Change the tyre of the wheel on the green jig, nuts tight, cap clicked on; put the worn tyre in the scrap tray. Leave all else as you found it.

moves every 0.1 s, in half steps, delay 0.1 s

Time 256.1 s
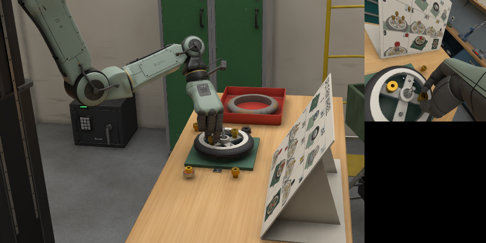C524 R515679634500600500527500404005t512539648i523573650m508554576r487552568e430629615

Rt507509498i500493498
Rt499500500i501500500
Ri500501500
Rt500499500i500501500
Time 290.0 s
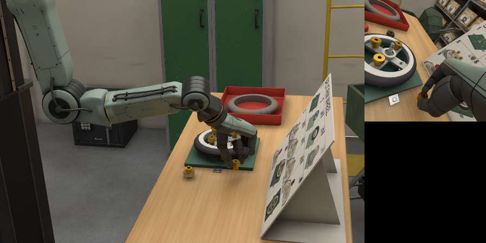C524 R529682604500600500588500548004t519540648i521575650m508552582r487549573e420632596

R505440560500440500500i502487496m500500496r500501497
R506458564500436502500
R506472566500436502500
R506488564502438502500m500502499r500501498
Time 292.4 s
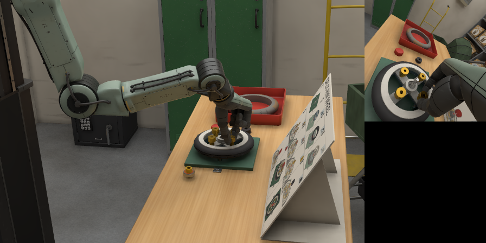C524 R528679630500600500565500576005t519540648i521574649m509554576r487551567e427631600

R500502502500554500500t504515495m500500499r500501500
R500502500500530498500
hold
R500502500498502500500
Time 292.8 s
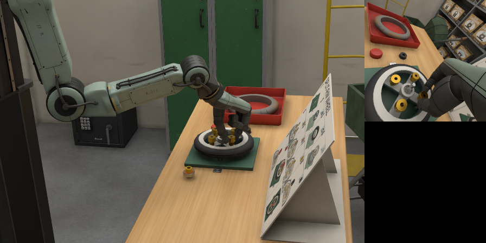C524 R528679630500600500588500547005t519540648i521574649m509554576r487552567e419632600

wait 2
Rt502509498i501492498
Rt500502500i500498500
Rt500499500i500501500
hold
Rt500499500i500501500
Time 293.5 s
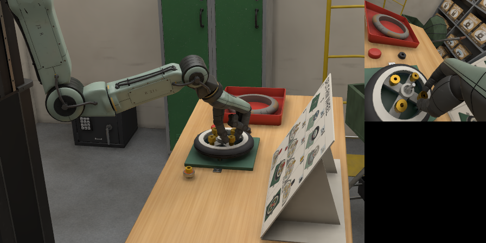C524 R528679630501600500589500546007t520539649i521576650m509554575r487552567e419632600

hold
Rt501498500i500502500
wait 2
Rt500497500m500499505r500498504
R502500500500498500500t499497500m500499507r500497507
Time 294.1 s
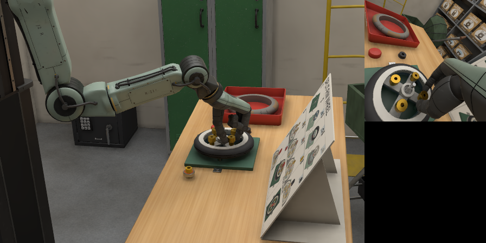C524 R528679630500600499589500546011t521536649i521578650m509554575r487552567e419632600

R500500500500488500500i499500500m499501508r500497509
R497498504500484500500m499501505r500498507
R493496513500490500500i499501500m500501504r500500505
R488494518m500500503r500500503
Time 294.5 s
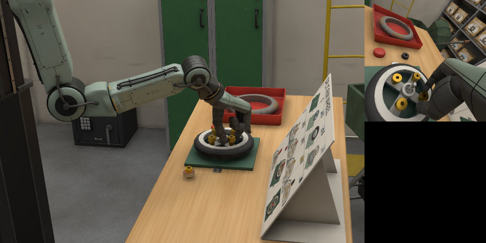C524 R528679631500600499585500553014t520533649i520579650m508554584r487548577e420632600

R480494506r500500502
R482498486m500500502
R503500464m500500502
R528500463i500499500m500500502
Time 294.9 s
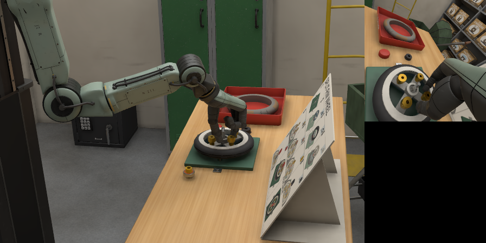C524 R525678631501600500584500554015t520533649i520581650m508553587r487548579e417633600

R544502484
R539502518i501494499m500499502
R509500540500500500500i500498500
R476498542
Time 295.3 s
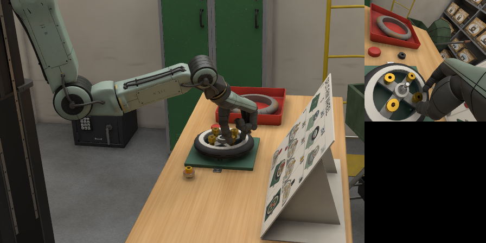C524 R532678630500600500585500553016t518531649i521579650m508553589r487548579e424631600

R456498516i499501500
R461500482t505507499
R492502458t502502500
R524500460t500501500
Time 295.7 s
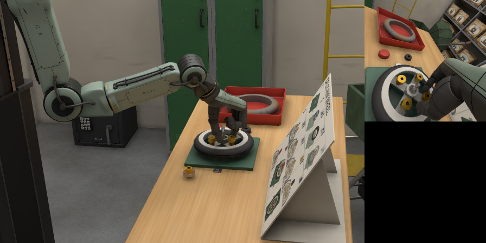C524 R525678631501600500584500554014t520533648i520581650m508552590r487548579e418632600

R544502484t499500500i500495499
R537502517
R506500542i500498500
R476498542
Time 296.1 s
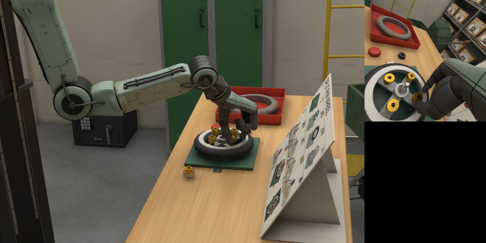C524 R532678630500600500584500554015t518531649i520579650m508552590r487548579e424631600

R457498514t505504500
R463500483t506506500
R491502460t502502500
R524500460i500501500
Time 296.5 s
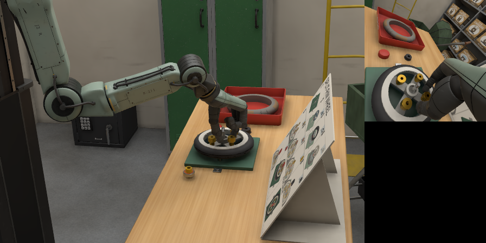C524 R525678631501600500584500554014t520533649i520581650m508552590r487548579e418632600

R542502484t499500500i500496499
R537502517i500495499
R508500542i500498500
R476498542
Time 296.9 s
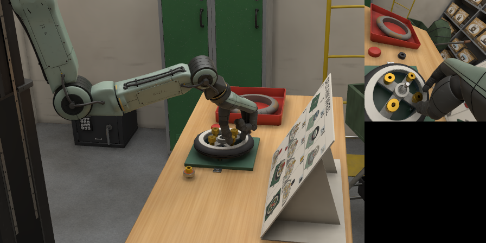C524 R532678630500600500584500554016t518531649i520579650m508552590r487548579e424631600

R456498516
R461498482t506507499
R492502458t502502500
R524502460
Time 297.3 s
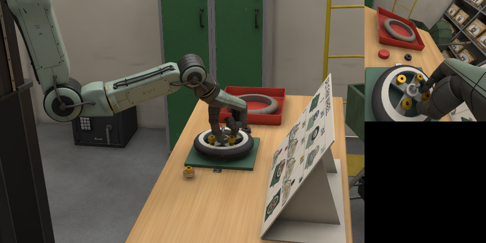C524 R525678631501600500584500554014t520533649i521581651m508552590r487548579e418632600

R541502486t499499500
R537502517i500495499
R509500540i500499500
R476498542
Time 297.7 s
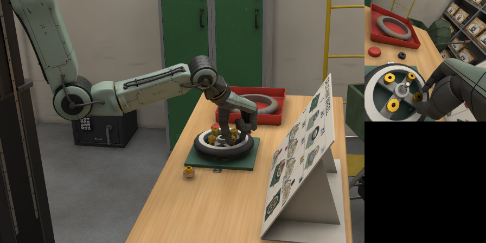C524 R532678630500600500584500554016t518531649i520579650m508552590r487548579e424632600

R456498516t504505500
R461500482t505507499
R492502458t502503500
R524500460t501500500
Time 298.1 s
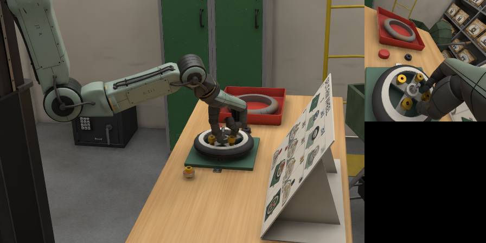C524 R525678631501600500584500554014t520534649i521581651m508552590r487548579e418632600

R544502484t499499500
R537502517i500495499
R506500542i500499499
R476498542
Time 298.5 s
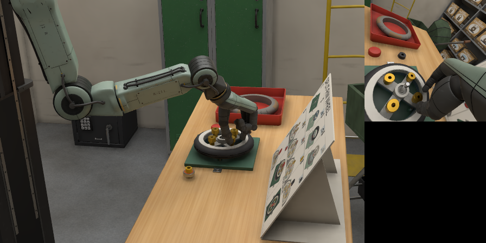C524 R532678630500600500584500554016t518531649i521579650m508552590r487548579e424631600

R457498514t505505500
R463498483t506507499
R492502458t502502500
R524502460
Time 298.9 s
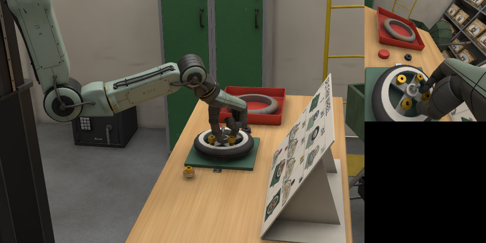C524 R525678631501600500584500554014t520534649i521580650m508553590r487548579e418632600

R541502486t499499500
R537502517i500495500
R509500540i500499500
R476498542
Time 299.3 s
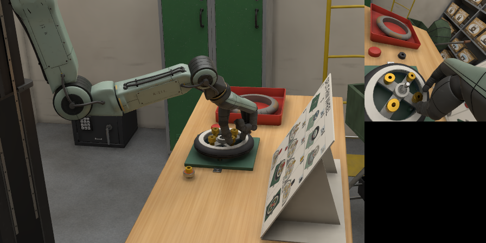C524 R532678630500600500584500554016t518531649i521579650m508552590r487548579e424631600

R456498516t504505500
R461500482t505507499
R490502457t501502500
R524500460
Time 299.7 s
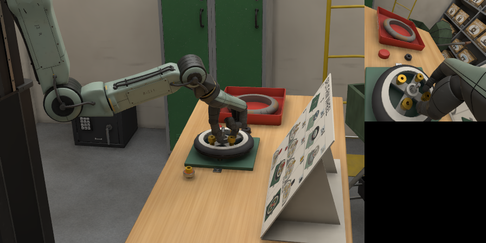C524 R525678631501600500584500554014t520534649i521581650m508552590r487548579e418632600

R544502484
R539502518i500494499
R508500542i500498500
R476498542
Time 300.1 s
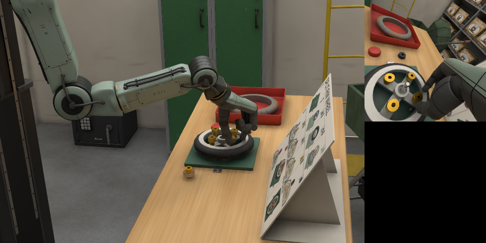C524 R532679630500600500584500554016t518531649i521579650m508552590r487548579e424631600

R455498514i500501500
R461498482t506507499
R491502460t502502499
R524502460t500501500
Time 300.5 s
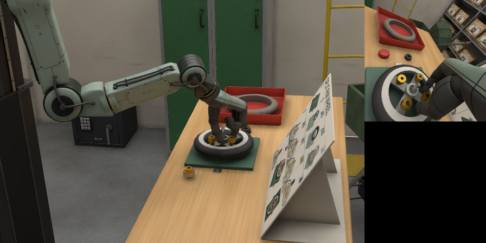C524 R525678631501600500584500554014t520533649i521581650m508552590r487548579e418632600

R544502484t499499500
R537502517i499495499
R508500542
R476498542i500499500
